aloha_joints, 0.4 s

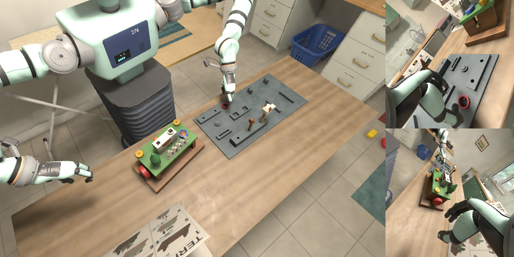R joints 45 109 -38 104 156 -70 -34, 428 -391 190, 0 0 -100, 53 85 0, 29, tips 12 18 104, 20 60 105, 5 60 105. L joints 91 82 -96 130 66 -48 71, 450 198 62, -1 0 -100, -88 48 1, 27, tips 13 -12 90, 13 -66 92, 5 -37 63. Torso joints 231. Base. Camera 767 -285 699, -40 37 -84, 69 73 -1
[1.588, 1.430, -1.683, 2.261, 1.145, -0.831, 1.236, 0.34, 0.013, -0.012, 0.090, 0.013, -0.066, 0.092, 0.005, -0.037, 0.063, 0.782, 1.902, -0.656, 1.808, 2.730, -1.230, -0.589, 0.36, 0.012, 0.018, 0.104, 0.020, 0.060, 0.105, 0.005, 0.060, 0.105, 0.231, 0.000, 0.000, 0.000]

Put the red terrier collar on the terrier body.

[1.542, 1.425, -1.686, 2.248, 1.081, -0.800, 1.225, 0.34, 0.013, -0.013, 0.091, 0.013, -0.066, 0.092, 0.005, -0.037, 0.063, 0.782, 1.902, -0.655, 1.809, 2.729, -1.230, -0.588, 0.36, 0.012, 0.018, 0.104, 0.020, 0.060, 0.105, 0.005, 0.060, 0.105, 0.231, 0.000, 0.000, 0.000]
